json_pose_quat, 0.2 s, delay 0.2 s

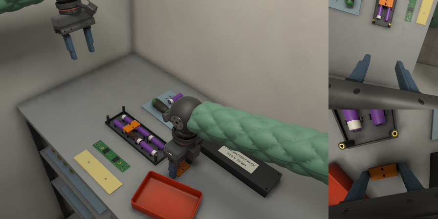R 731 -236 13, 0 0 -100, 81 -58 0, 63. L 946 107 228, -11 -16 -98, -81 59 -1, 52. Base. Camera 208 -237 698, 74 8 -67, 14 -99 4
{"right": {"position": [0.731, -0.236, 0.013], "rotation": [0.001, 0.889, 0.458, -0.001], "gripper": 0.063}, "left": {"position": [0.946, 0.107, 0.228], "rotation": [0.088, 0.452, -0.887, 0.048], "gripper": 0.052}, "base": [0.000, 0.000, 0.000]}

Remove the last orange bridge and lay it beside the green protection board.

{"right": {"position": [0.731, -0.236, 0.021], "rotation": [0.000, 0.889, 0.458, 0.000]}, "left": {"position": [0.945, 0.107, 0.229], "rotation": [0.088, 0.452, -0.886, 0.048]}}
